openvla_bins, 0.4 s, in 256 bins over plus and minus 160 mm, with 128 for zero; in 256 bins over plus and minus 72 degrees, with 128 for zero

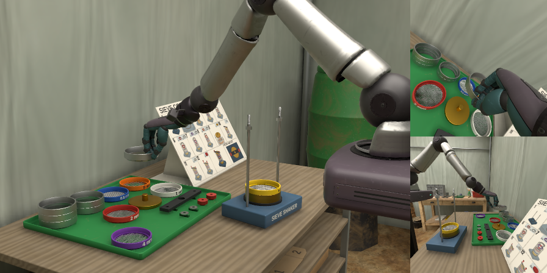R -154 49 1440, -23 91 35, -85 -36 39, 1, tips 15 38 125, 21 54 126, 4 53 124, -12 54 122, -27 51 109. Base. Camera 551, 0 -97 -23

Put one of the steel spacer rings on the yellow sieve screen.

198 109 134 128 127 128 0 128 128 128 128 128 128 128 128 128 128 128 128 128 128 128 128 128 128
